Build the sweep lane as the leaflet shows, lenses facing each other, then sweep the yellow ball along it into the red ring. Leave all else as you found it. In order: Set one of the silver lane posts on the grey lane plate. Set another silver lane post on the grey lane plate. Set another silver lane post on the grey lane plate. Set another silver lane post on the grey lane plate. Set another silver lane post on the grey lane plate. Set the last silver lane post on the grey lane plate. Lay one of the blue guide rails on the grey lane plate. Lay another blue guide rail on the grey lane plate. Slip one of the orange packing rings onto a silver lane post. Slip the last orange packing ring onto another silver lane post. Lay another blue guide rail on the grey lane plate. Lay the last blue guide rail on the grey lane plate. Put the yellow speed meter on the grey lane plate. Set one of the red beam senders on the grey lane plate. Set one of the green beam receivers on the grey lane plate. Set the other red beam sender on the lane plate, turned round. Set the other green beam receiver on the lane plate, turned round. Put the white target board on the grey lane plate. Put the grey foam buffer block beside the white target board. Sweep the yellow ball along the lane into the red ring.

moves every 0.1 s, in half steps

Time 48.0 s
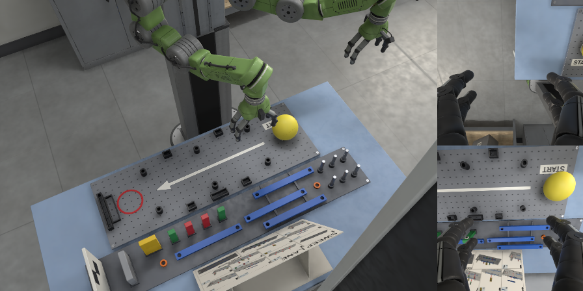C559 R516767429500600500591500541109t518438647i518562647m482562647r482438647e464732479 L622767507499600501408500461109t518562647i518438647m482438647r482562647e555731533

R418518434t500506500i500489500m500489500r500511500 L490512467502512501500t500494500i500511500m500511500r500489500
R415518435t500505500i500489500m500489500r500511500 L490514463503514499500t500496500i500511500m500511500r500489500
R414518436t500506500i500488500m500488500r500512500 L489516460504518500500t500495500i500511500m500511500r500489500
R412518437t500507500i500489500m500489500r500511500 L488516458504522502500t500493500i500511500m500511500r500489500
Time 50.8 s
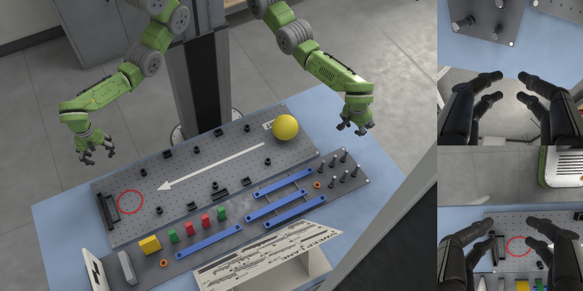C559 R382796427501600500591500541049t518468647i518532647m482532647r482468647e428744488 L609795446524595518441500581022t518519647i518481647m482481647r482519647e555739501

L489524460502522496500
R499500502 L490524463500520496500
L492526468499516497500
L494526473499512497500
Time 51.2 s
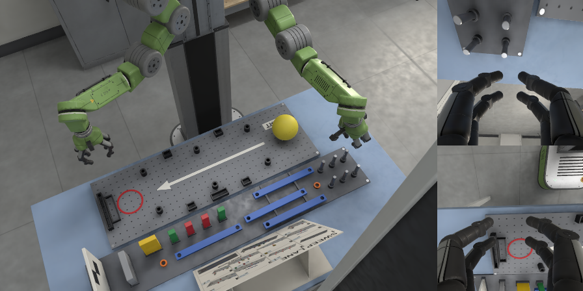C559 R381797428500600500591500541049t518468647i518532647m482532647r482468647e428744488 L608800438529594516452499588022t518519647i518481647m482481647r482519647e554740496

L494524480499510497500
R501498503 L497522488499508497500
L498520495
L500518500500502500500
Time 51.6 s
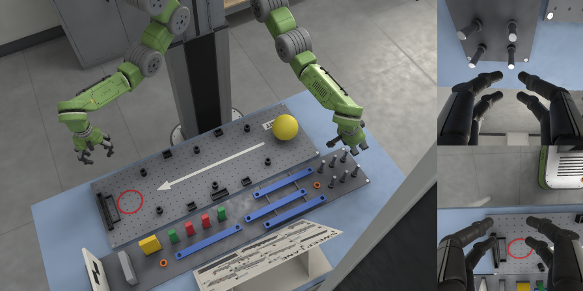C559 R381797428500600500591500541049t518468647i518532647m482532647r482468647e428744488 L607806434531594515458500591022t518519647i518481647m482481647r482519647e554741494

L501512503
hold
hold
hold
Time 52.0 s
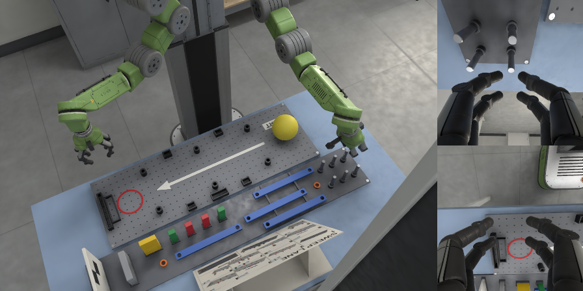C559 R381797428500600500591500541049t518468647i518532647m482532647r482468647e428744488 L607807434531594515458500591022t518519647i518481647m482481647r482519647e554741494

hold
hold
R500498504 L500498504
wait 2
R501498503
hold
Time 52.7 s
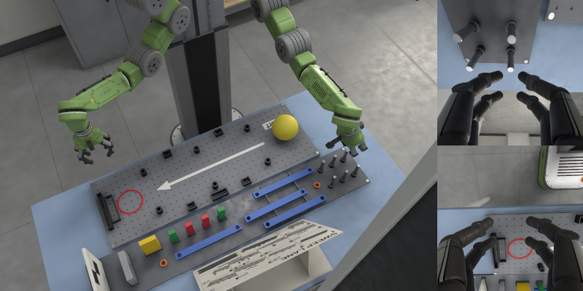C559 R381796428500600500591500541049t518468647i518532647m482532647r482468647e428744489 L607807434531594514458500591022t518519647i518481647m482481647r482519647e554741494

L501502503
L501512503
L501526503
L499530502
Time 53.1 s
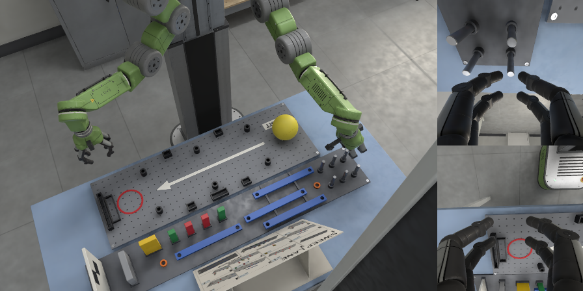C559 R381796428500600500591500541049t518468647i518532647m482532647r482468647e428744489 L607811434531594515458500591022t518519647i518481647m482481647r482519647e554742494

L498528504
L498518504
hold
hold
Lt500497500i500504500m500504500r500496500
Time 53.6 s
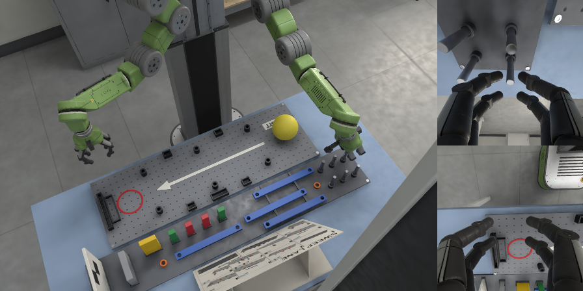C559 R381796428500600500591500541049t518468647i518532647m482532647r482468647e428744489 L607814434531594515458500591022t518519647i518481647m482481647r482519647e554743494

L501498503t500495500i500506500m500506500r500494500
Lt500495500
Lt500495500i500506500m500506500r500494500
Lt500495500i500506500m500506500r500494500
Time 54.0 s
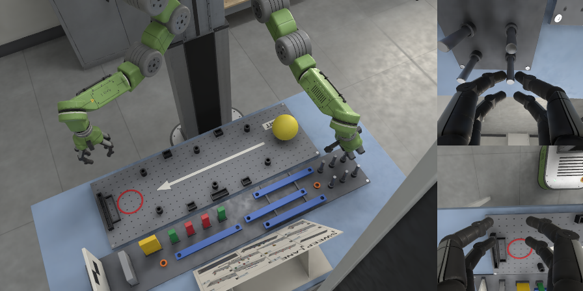C559 R381796428500600500591500541049t518468647i518532647m482532647r482468647e428744489 L607814434531594515458500591012t518514647i518486647m482486647r482514647e554743494

Lt500495500i500506500m500506500r500494500
Lt500500499i500501499m500506499r500494499
Lt500494498i500509496m500507497r500493497
Lt500484492i500524488m500519489r500481489
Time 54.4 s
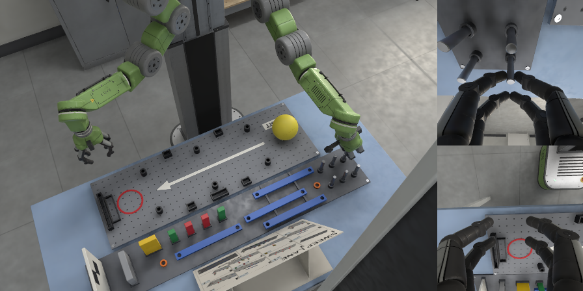C559 R381796428500600500591500541049t518468647i518532647m482532647r482468647e428744489 L607814434531594514458500591009t518513647i518488648m482493647r482507647e554743494

Lt500475487i500535479m500530480r500470480
Lt500473484i500539475m500533477r500467477
Li500538475
hold
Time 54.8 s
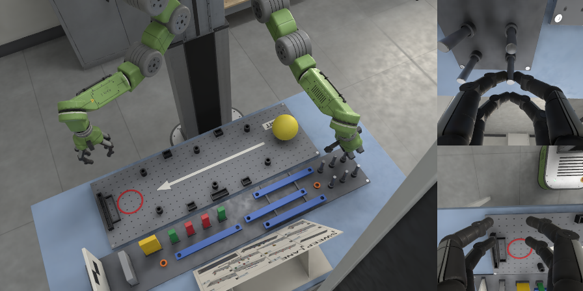C559 R381796428500600500591500541049t518468647i518532647m482532647r482468647e428744489 L607814434531594515458500591005t518511646i518490647m482495645r482505645e554743494

Lt500474485
hold
L499496502
L499480502
L498462504
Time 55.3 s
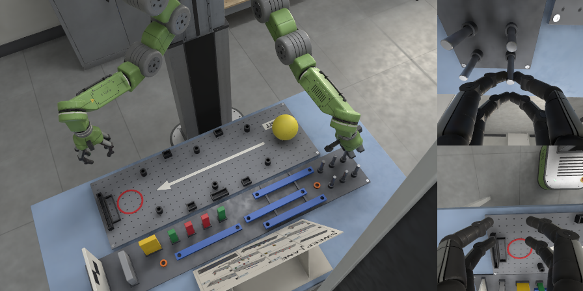C559 R381796428500600500591500541049t518468647i518532647m482532647r482468647e428744489 L607812434531594514458500591005t518510646i518490647m482495645r482505645e554743494

L491454505
L480454506
L449454513
L418456517
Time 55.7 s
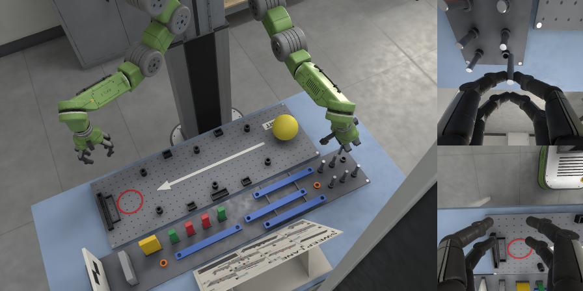C559 R381796428500600500591500541049t518468647i518532647m482532647r482468647e428744489 L599802435532594514459501591005t518510646i518490647m482495645r482505645e550743497

L396462522
L386468527
L383474532
L384476535
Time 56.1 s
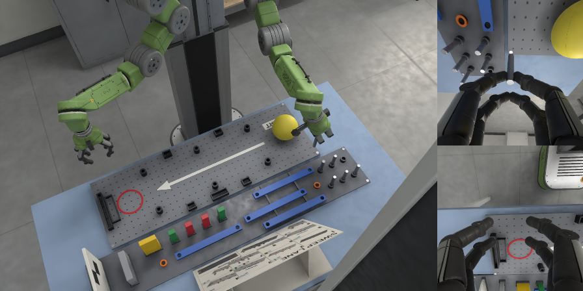C559 R381796428500600500591500541049t518468647i518532647m482532647r482468647e428744489 L575795441532594513459501591005t518510646i518490647m482495645r482505645e539745506

L387476540
L387476544
L388478552
L392480558
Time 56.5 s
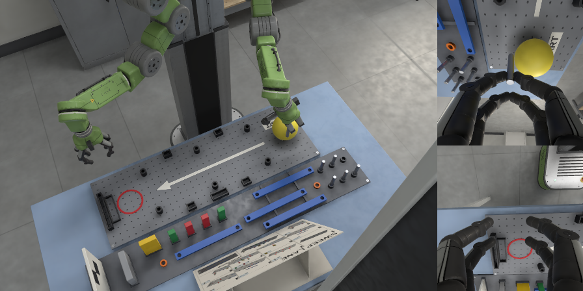C559 R381796428500600500591500541049t518468647i518532647m482532647r482468647e428744489 L554791448532594513459501591005t518510646i518490647m482495645r482505645e531744516

L394486563
L396494568
L399508572
L406522570
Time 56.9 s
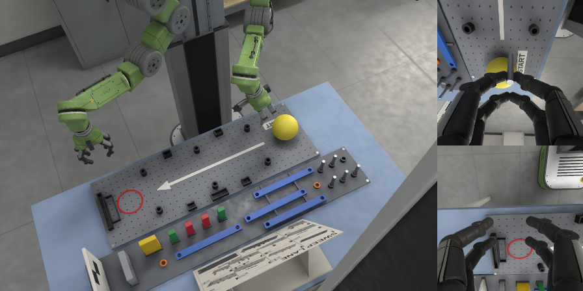C559 R381796428500600500591500541049t518468647i518532647m482532647r482468647e428744489 L529790464532594513459501591005t518510646i518490647m482495645r482505645e526743528

L424544559e498506540
L445562546501500503500e501516529
Re500492500 L468568528e502532516
L488560512
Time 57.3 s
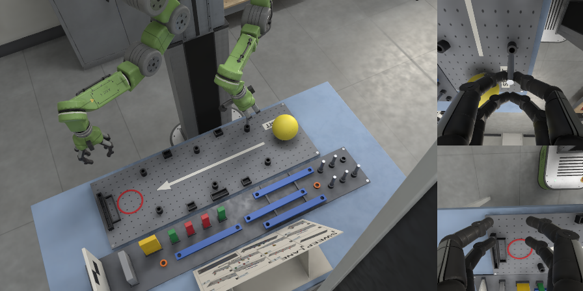C559 R381796428500600500591500541049t518468647i518532647m482532647r482468647e428743489 L519802471532594514459500591005t518510646i518490647m482495645r482505645e526747535

L498532504
L500512504
hold
hold
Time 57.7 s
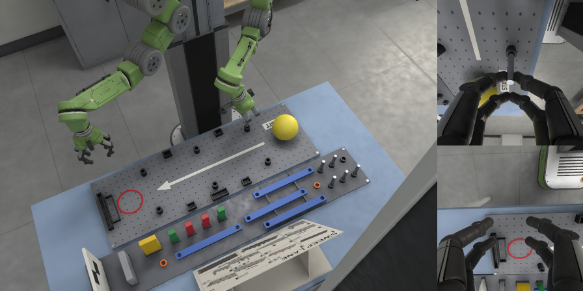C559 R381796428500600500591500541049t518468647i518532647m482532647r482468647e428743489 L518805472531594514459500591005t518510646i518490647m482495645r482505645e526750535

hold
L501502503
L503506503
L503508503
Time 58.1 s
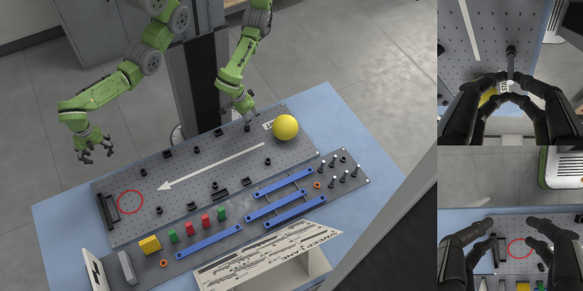C559 R381796428500600500591500541049t518468647i518532647m482532647r482468647e428743489 L519806472531594514459500591005t518510646i518490647m482495645r482505645e526751535

L501506503
L501504503
L501506503
L501508503
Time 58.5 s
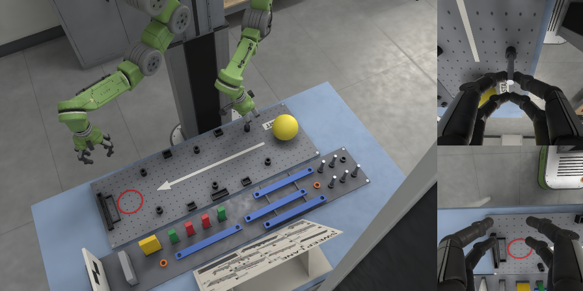C559 R381796428500600500591500541049t518468647i518532647m482532647r482468647e428743489 L519808472531594514459500591005t518510646i518490647m482495645r482505645e526752535

L501510503
L501510503
L501510503
L502510501
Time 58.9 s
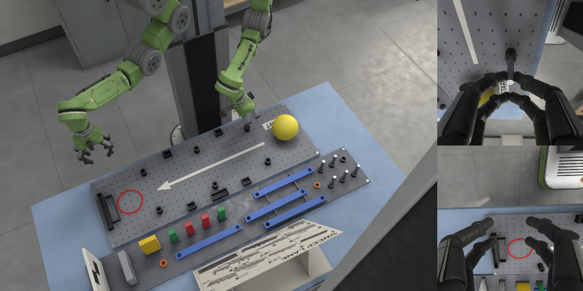C559 R381796428500600500591500541049t518468647i518532647m482532647r482468647e428743489 L519810472531594514459500591005t518510646i518490647m482495645r482505645e526753535

L502510501
L501510503
L500510504
L501510503
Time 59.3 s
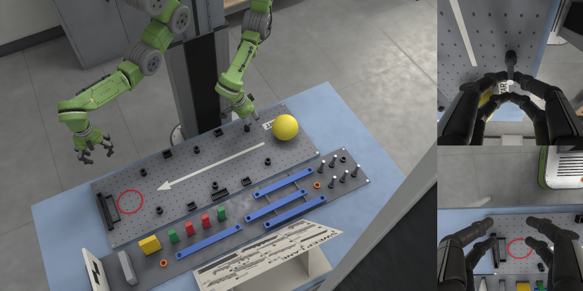C559 R381796428500600500591500541049t518468647i518532647m482532647r482468647e428743489 L519813472531594514459500591005t518510646i518490647m482495645r482505645e526754535

L501508503
hold
hold
Lt500475486i500536476m500531479r500469479
Lt500488495i500519491m500516492r500484492
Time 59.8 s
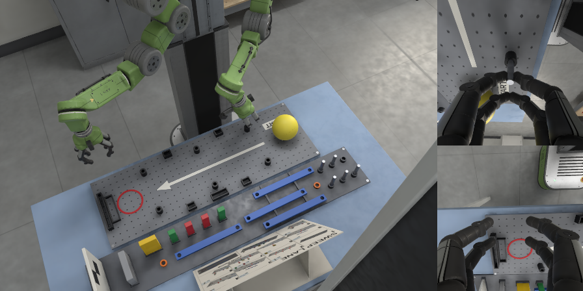C559 R381796428500600500591500541049t518468647i518532647m482532647r482468647e428743489 L518813472531594514459500591005t518510646i518490647m482495645r482505645e526755535

Lt500501500i500501500m500501500r500499500
Li500499500m500499500r500501500
Lt500501500i500499500m500499500r500501500
Lt500501499i500498499m500499499r500501499
Lt500503499i500497499m500498499r500502499
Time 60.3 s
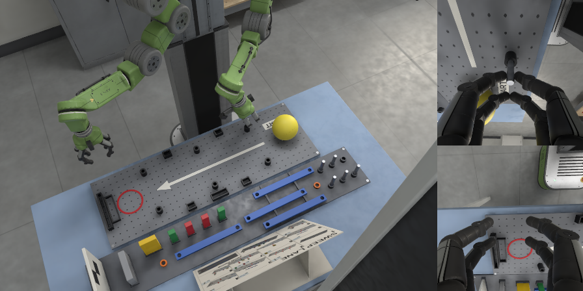C559 R381796428500600500591500541049t518468647i518532647m482532647r482468647e428743489 L519813472531594514459500591010t518513646i518487647m482493646r482507646e526755535

Lt500507499i500494499m500492500r500508500
Lt500505500i500495500m500491501r500509501
Lt500502501i500497500r500508501
Lm500495501
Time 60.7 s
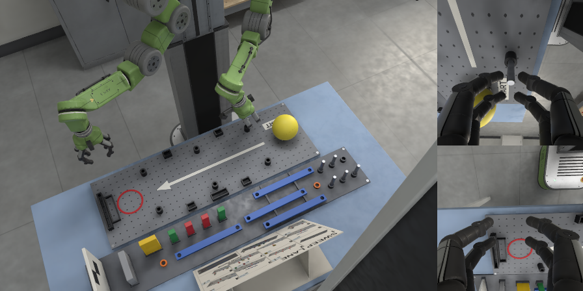C559 R381796428500600500591500541049t518468647i518532647m482532647r482468647e428743489 L519813472531594514459500591021t518519646i518482646m482486646r482514646e526755535

Lr500502501
hold
hold
L502474501t500501500i500499500m500499500r500501500
L504450500
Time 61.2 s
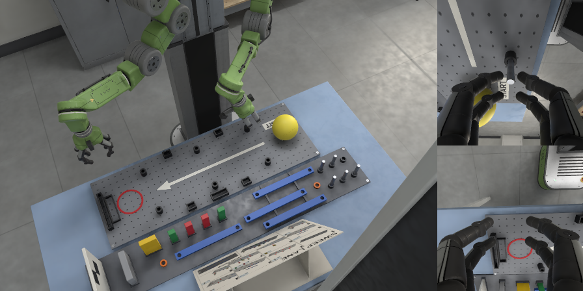C559 R381796428500600500591500541049t518468647i518532647m482532647r482468647e428743489 L519811472531594514459500591021t518518647i518482646m482482646r482518647e526754535

L522448490499500502500
L544460480498500504500r500501500
L575470463498498505500
L599480447496500509500
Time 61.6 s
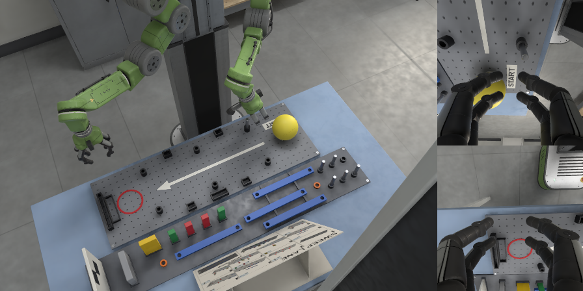C559 R381796428500600500591500541049t518468647i518532647m482532647r482468647e428743489 L527802467528595513458500591022t518519647i518481646m482482646r482519647e527750534

L613490440495500511500
L619496438494500513500e522496455
L619496438492500514500
L616498439489500515500
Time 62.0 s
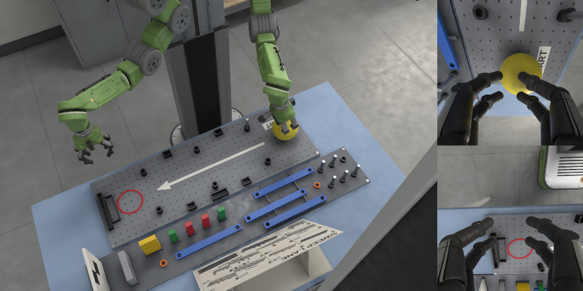C559 R381796428500600500591500541049t518468647i518532647m482532647r482468647e428742489 L549801455519598510458499591022t518519647i518481646m482481646r482519647e532749524

L618498440489500515500
L618498440492500514500
L617502437492502514500
L617506437490502513500
